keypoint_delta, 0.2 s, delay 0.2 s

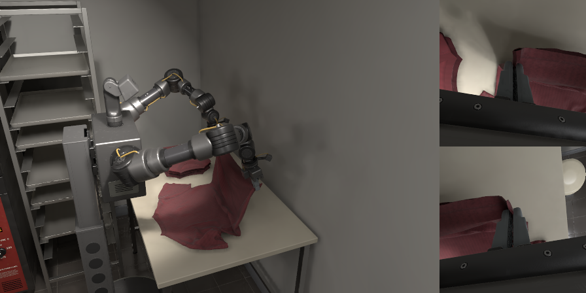R 170 845 1368, 26 96 10, 38 0 -93, 4. L 9 844 1766, 26 96 10, 38 0 -93, 3. Base. Camera 1079, 0 43 90, 100 -1 0

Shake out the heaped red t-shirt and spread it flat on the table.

R538550515510497510513497501 L537550515515496502511496510 B500500500
